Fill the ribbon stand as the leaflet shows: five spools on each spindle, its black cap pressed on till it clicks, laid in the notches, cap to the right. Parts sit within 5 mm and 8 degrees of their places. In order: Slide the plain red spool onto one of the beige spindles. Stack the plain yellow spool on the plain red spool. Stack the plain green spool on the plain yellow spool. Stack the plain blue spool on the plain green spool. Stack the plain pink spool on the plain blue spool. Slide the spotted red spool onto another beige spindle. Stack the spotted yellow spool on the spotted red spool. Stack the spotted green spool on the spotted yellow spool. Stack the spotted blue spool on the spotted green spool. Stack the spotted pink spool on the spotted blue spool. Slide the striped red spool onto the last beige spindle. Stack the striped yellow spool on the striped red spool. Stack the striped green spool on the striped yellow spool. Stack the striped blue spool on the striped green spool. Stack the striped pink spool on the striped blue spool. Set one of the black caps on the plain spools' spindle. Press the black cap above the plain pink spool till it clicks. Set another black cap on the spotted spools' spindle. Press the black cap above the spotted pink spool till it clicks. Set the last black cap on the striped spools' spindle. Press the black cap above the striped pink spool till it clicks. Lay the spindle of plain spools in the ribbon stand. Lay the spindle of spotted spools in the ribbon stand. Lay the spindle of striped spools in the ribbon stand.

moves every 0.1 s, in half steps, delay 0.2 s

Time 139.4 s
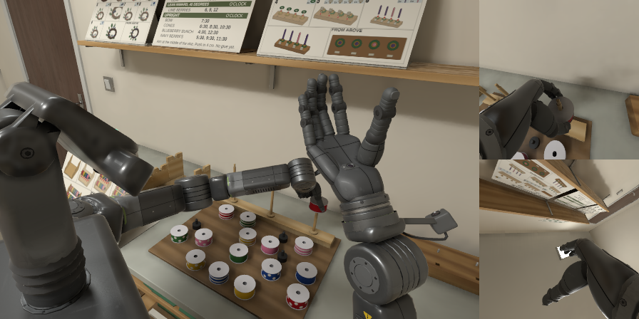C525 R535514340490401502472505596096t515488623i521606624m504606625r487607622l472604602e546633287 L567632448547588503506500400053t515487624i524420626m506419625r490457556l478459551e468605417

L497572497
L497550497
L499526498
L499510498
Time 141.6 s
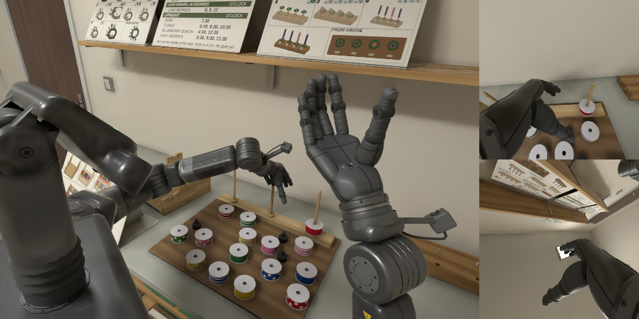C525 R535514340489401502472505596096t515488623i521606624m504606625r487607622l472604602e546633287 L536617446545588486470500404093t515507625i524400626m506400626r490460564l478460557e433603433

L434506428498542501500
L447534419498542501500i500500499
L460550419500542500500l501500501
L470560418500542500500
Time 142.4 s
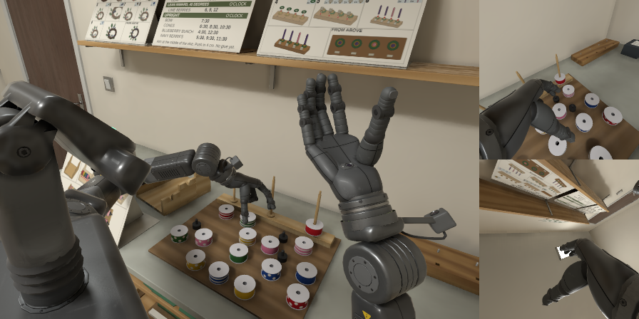C525 R534514340489401502472505596096t515488623i521606624m504606625r487607622l472604602e546633287 L514623419530588464423500436092t515507625i524400625m506399626r490460566l479461559e406604434

L481568425500540500500
L481570422500542500500
L482566426500540500500
L486550444498530501500
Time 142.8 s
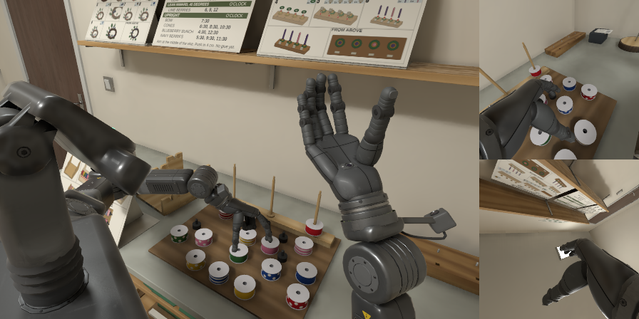C525 R534514340489401502472505596096t515488623i521606624m504606625r487607622l472604602e546633287 L509638403519588457408500461092t515507625i524400625m506399626r490460566l479461559e402607432

L490532464500518500500
L496516480500510500500
L498506488
L499500496
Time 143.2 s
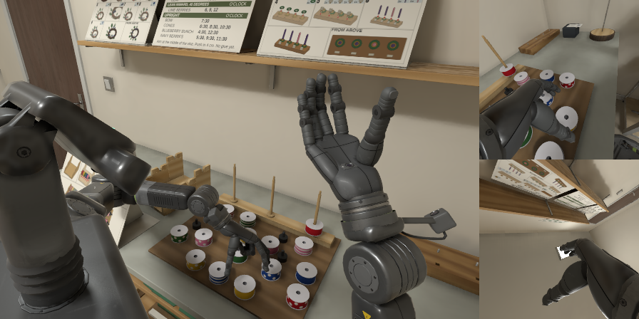C525 R535514340489401502472505596096t515488623i521606624m504606625r487607622l472604602e546633287 L506649392509588454402500482092t515507625i524400625m506399626r490460566l479461559e402612431

L499498498500500500500
hold
hold
L499510498t500498500i500504500m500502500
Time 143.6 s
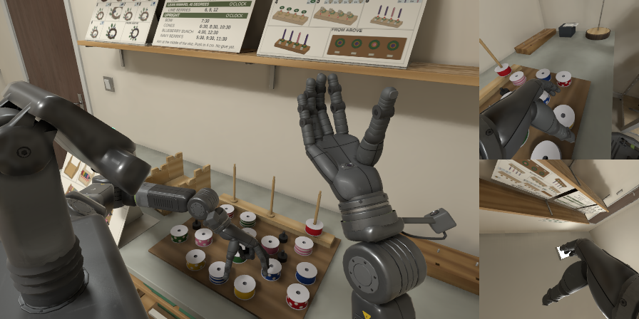C525 R534514340489401502472505596096t515488623i521606624m504606625r487607622l472604602e546633287 L506650390508588454401500484092t515507625i524400625m506399626r490460566l479461559e402612431

L497526497t500493500i500510500m500508500
L497542497t500489500i500513500m500511500
L497548497t500490500i500513500m500511500
L499540498t500490499i500512500m500512499
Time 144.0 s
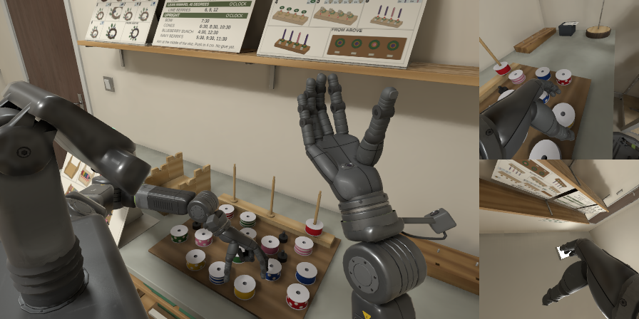C525 R534514340489401502472505596096t515488623i521606624m504606625r487607622l472604602e546633287 L505653390508588454401500484082t515502625i524407625m506404626r490460566l479461559e402613430

L499526498t500490500i500506501m500512500
L500510497t500491500i500505500m500505500
Lt500501500i500501500
Lt500490499i499507499m500504499r500500499l500500499
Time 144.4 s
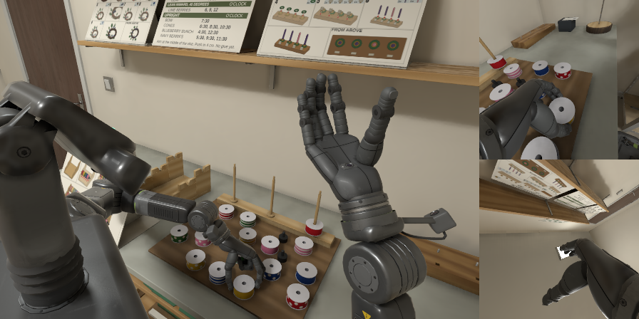C525 R534514340489401502472505596096t515488623i521606624m504606625r487607622l472604602e546633287 L505661390508588453401500484056t515490625i524419626m506419625r490460566l479461559e402616429

Lt501477497i499512499m500510498r500500497l500500497
Lt502469494i498516497m500514496
L499494498t502474496i499513498m500511498r500500497
L499476498500492500500t501476496i499515498m500512498r500500497l501500498
L501450502500484500500t501479497i499512498m500510498l501499498
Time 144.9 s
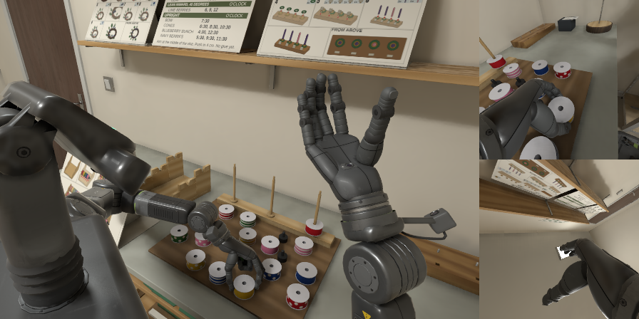C525 R534514340489401502472505596096t515488623i521606624m504606625r487607622l472604602e546633287 L505661390508588454401500484052t515488624i524421625m506420625r490460564l479460557e402616429

L506420513500474500500t501482498i499510499m500509499r500500497l501499498
L512402529501466502500t501485498i498509499m500507499r500500497l500500498
L521404553501462502500t501487499i499508499m500506499l500500498
L529416572501460502500t501488499i499507499r500499497l500500498
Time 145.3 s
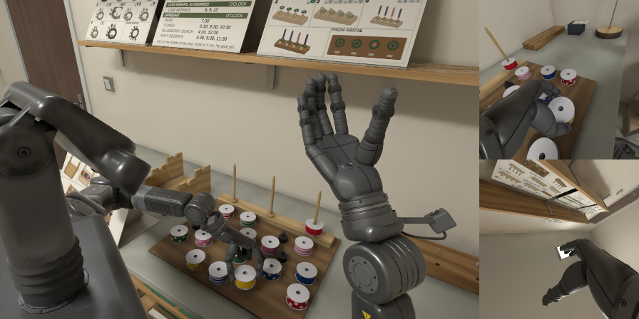C525 R534514340489401502472505596096t515488623i521606624m504606625r487607622l472604602e546633287 L506650392514588455404500471052t515488625i524422625m506421625r490460560l479460554e401614430

L536424582501462502500t501489499m500505499l500499498e527476514
L537424584501462502500
L536426582500462500500r499499499
L536424582502460499500
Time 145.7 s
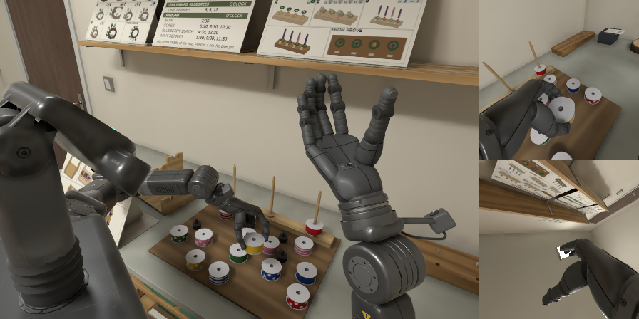C525 R534514340489401502472505596096t515488623i521606624m504606625r487607622l472604602e546633287 L512633408524589461416499446053t515489624i524422625m506421625r490459557l479459552e404609432

L539426583503460500500
L543426582503460500500t501487499r500499499l500499499
L552432577501462502500
L562438573501462502500
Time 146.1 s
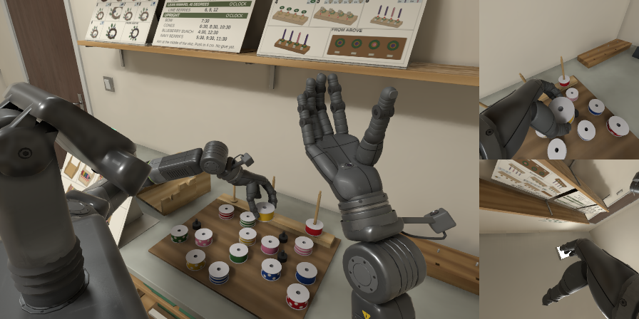C525 R534514340489401502472505596096t515488623i521606624m504606625r487607622l472604602e546633287 L520618425534589469434499425053t515489624i524422625m506421625r490459557l479459551e413605434

L578448565501460502500
L592462553503460500500e611468485
L605480534503460500500
L611496519504460502500
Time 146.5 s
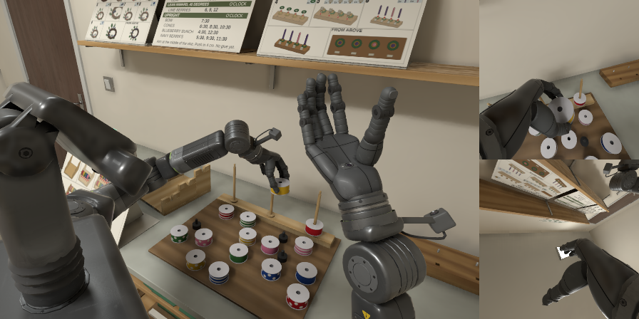C525 R535514340490401502472505596096t515488623i521606624m504606625r487607622l472604602e546633287 L534607441540589479457498410052t515489624i524422625m506421625r490458556l478458551e431601434

L613514507504462502500
L608524503503464500500
L583526508503470500500
L551520514504478499500
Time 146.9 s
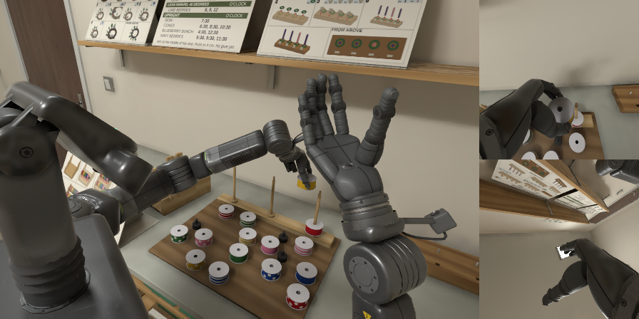C525 R535514340490401502472504596096t515488623i521606624m504606625r487607622l472604602e546633287 L557607446543590491482499402052t515489624i524422625m506421625r490458556l478458551e455595427

L522508513
hold
L498500501
hold
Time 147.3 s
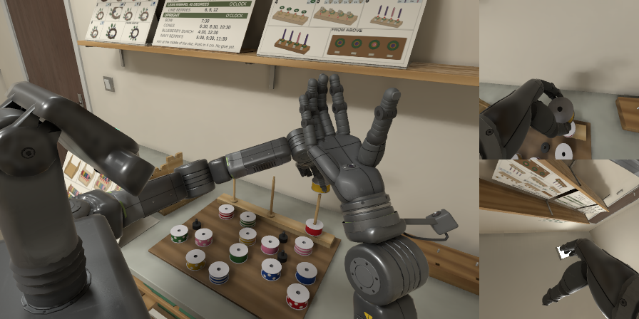C525 R535514340490401502472504596096t515488623i521606624m504606625r487607622l472604602e546633287 L567611448544590498495500400052t515489624i524422625m506421625r490458556l478458551e469593419

hold
hold
L500502497498500504500
L503506497499500508500
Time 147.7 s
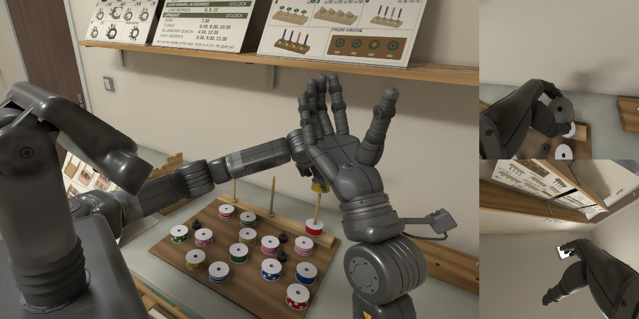C525 R535514340489401502472504596096t515488623i521606624m504606625r487607622l472604602e546633287 L567611449544590498495500400052t515489624i524422625m506421625r490458556l478458551e469593419

L503512497499500508500
L500518497
L499526498
L497526500
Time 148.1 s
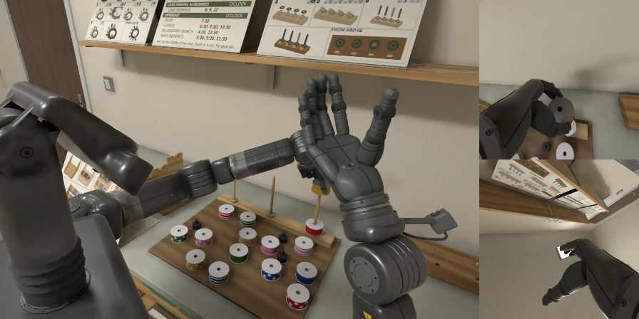C525 R535514340490401502472504596096t515488623i521606624m504606625r487607622l472604602e546633287 L567613448540592497495499400052t515489624i524422625m506421625r490458556l478458551e471593417

L497518500
hold
hold
hold
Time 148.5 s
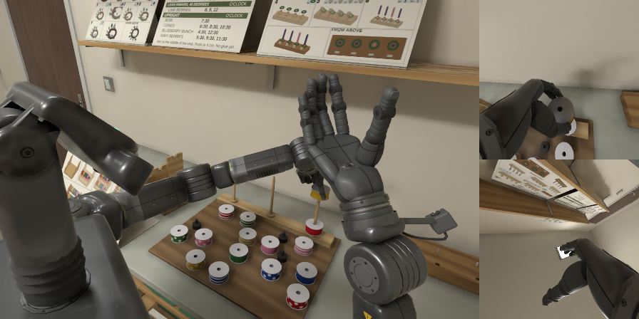C525 R535514340489401502472505596096t515488623i521606624m504606625r487607622l472604602e546633287 L567618449540592498495499400052t515489624i524422625m506421625r490458556l478458551e470595417

L499516498e497504503
L499540498e494516502
L499570498
L499586498
L497596497
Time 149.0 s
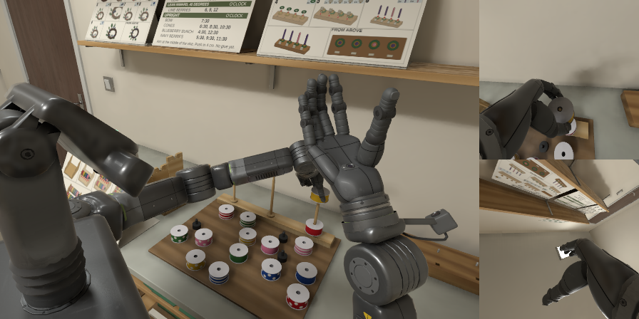C525 R535514340490401502472505596096t515488623i521606624m504606625r487607622l472604602e546633287 L567622449539592498495499400052t515489624i524422625m506421625r490458556l478458551e470597418

L499588498
L497568497
L499542498
L499518498
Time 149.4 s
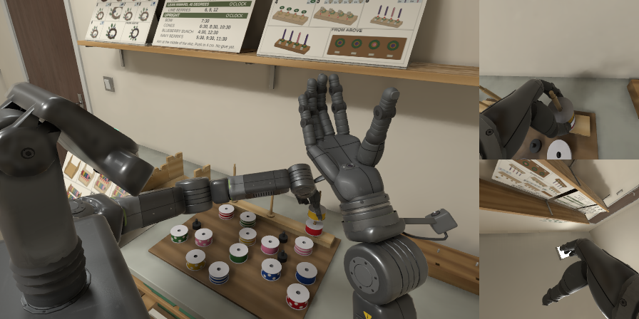C525 R535514340490401502472505596096t515488623i521606624m504606625r487607622l472604602e546633287 L567640449539592497495499400052t515489624i524422625m506421625r490458556l478458551e468606417

hold
hold
hold
hold
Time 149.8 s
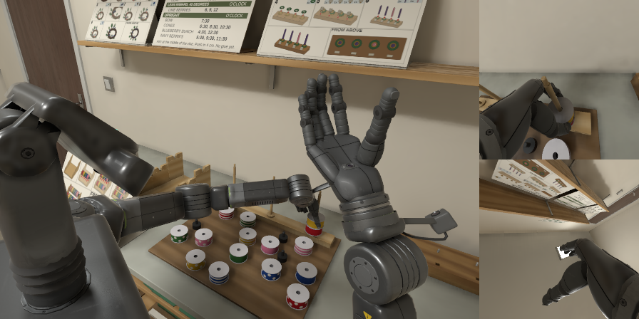C525 R535514340489401502472504596096t515488623i521606624m504606625r487607622l472604602e546633287 L567646448540592498495499400052t515489624i524422625m506421625r490458556l478458551e468609416

L497498500t501491499i499504500m500504499r500499500
L496496498t500497500i500501500m500501500
L483482499t500501500i500499500m500499500r500501500e486492514
L467462499t500501500i500499500m500499500r500501500
L442444497t500502500i500498500m500498500
L421442491t500502500i500498500m500497500
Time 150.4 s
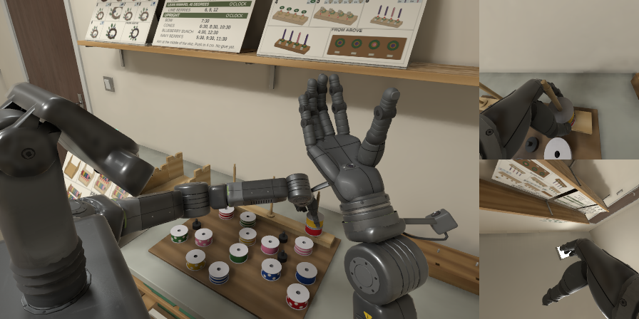C525 R535514340490401502472504596096t515488623i521606624m504606625r487607622l472604602e546633287 L566644448540592498495500400055t515490624i524421625m506419625r490458556l478458551e467609417

L404466476499496498500t500505500i500494500m500494500r500500501l500501501
L398498463500492497500t500510500i500488500m500489500r500502503l501503503e415520535
L399522455500490497500t500514500i500484500m500485500r500501506l500501504e415526527
L401528451500490497500i499489500m500487500r500501504l501502504e417526520
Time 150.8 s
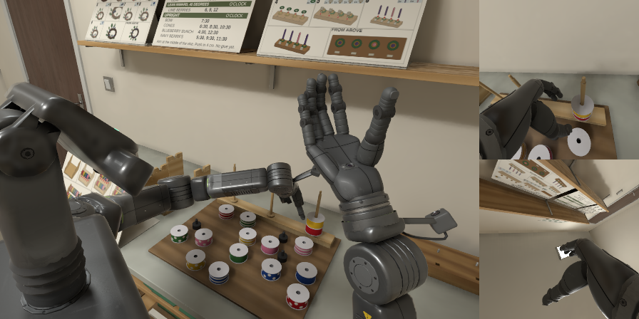C525 R534514340489401502472505596096t515488623i521606624m504606625r487607622l472604602e546633287 L549636445541591499497500400064t516494624i524416626m506415625r490458557l478459551e454609425

L401528451497490497500i499492500r500500503l500501505e422526513
L399528449497488497500r500500502e424522509
L398528450500488497500r500500502l500500503e426518508
L399528449500488497500r500500502e427516504
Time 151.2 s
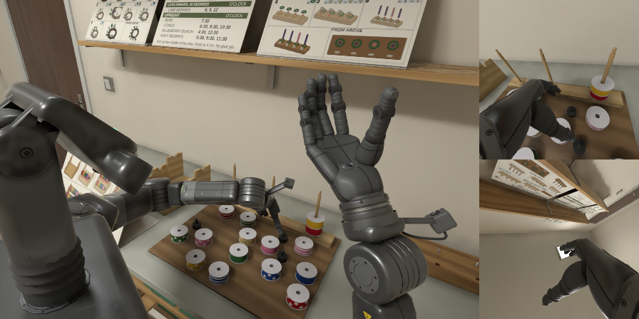C525 R535514340489401502472505596096t515488623i521606624m504606625r487607622l472604602e546633287 L529641436544590502504500400091t515507624i524400626m506400626r490460562l479461557e437614430

L401528451500490497500r500500502l501500501e430514501
L407526453500490497500r500500502e438510498
L426522463499492498500r500500502l500500501
L451514473499494498500
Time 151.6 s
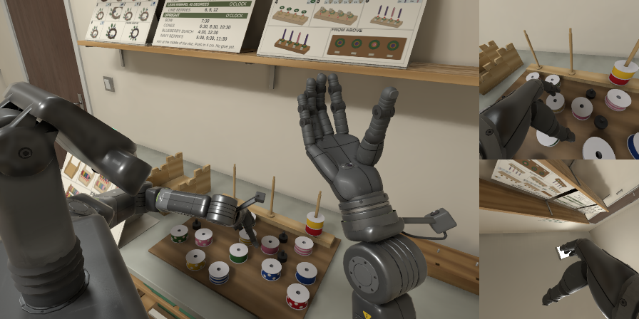C525 R535514340489401502472505596096t515488623i521606624m504606625r487607622l472604602e546633287 L509647427546589506512501401092t515507624i523400626m506400626r490460564l479461559e422617431

L474508485
hold
L497500497
hold
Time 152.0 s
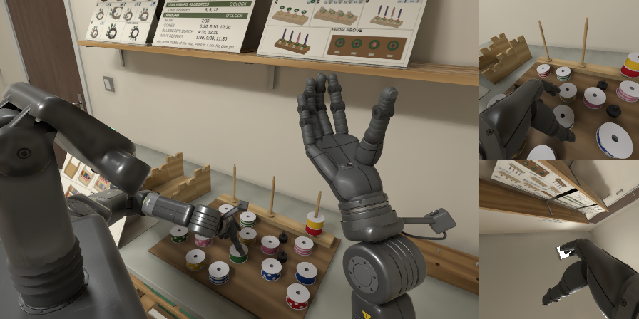C525 R534514340489401502472505596096t515488623i521606624m504606625r487607622l472604602e546633287 L500650422547588507516500401092t515507624i523400626m506400626r490460566l478461560e414618430

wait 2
L499510498t500495500i500505500m500505500
L500526497t500489500i500510500m500511500
L500542497t499489500i500510500m500511500
L500546497t499490500i500510500m500512500
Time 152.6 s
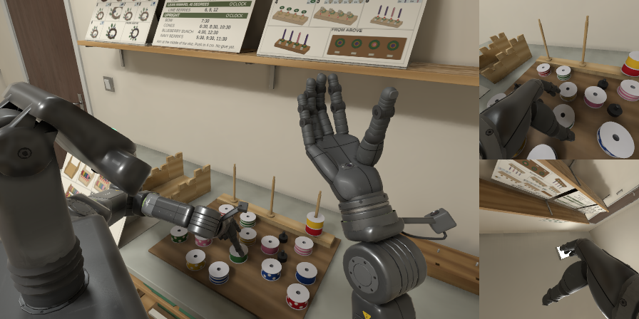C525 R535514340489401502472505596096t515488623i521606624m504606625r487607622l472604602e546633287 L500652422546588507516500401086t516504625i523403626m506403626r490460566l478461560e413618430

L497538497t500489500i500510500m500512500
L500526497t500490500i500510500m500505500
L500510497t500497500i500503500m500505500
Lt500503500m500501500
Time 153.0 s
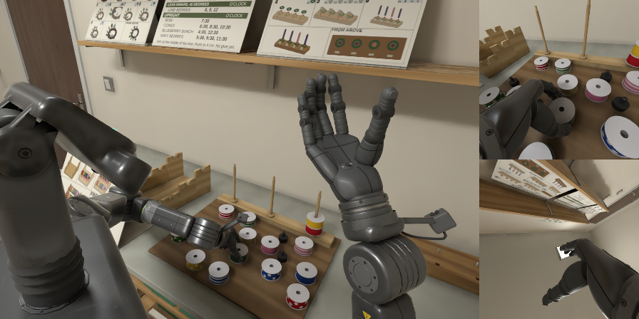C525 R535514340489401502472505596096t515488623i521606624m504606625r487607622l472604602e546633287 L500660422546588507516500401058t515490625i523417626m506418626r490460566l478461560e412622428

Lt500490499i500505499m500507498r500500499l501500499
Lt501476496i499511498m500512497r500500497l501500497
Lt502466493i499516498m500516496
L499494498t502471494i499513498m500514496r500500497l501500497
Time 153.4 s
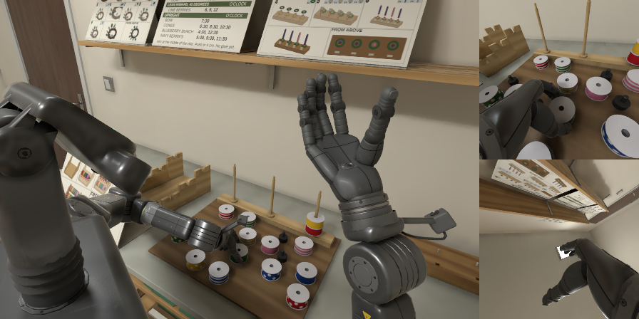C525 R535514340489401502472505596096t515488623i521606624m504606625r487607622l472604602e546633287 L500661422546588507516500401054t515489625i523420625m506420625r490460565l479461559e412622428

L499474498t501474495i499514498m500515497r500500497l501500497
L503450500500502500500t501478497i499512499m500513498e508478512
L518424506501506502500t501481497i499510499m500511498r500500497l500500498e521468516
L534408513501508502500t500484498i499508499m500509498r500500497l500500498e534466516
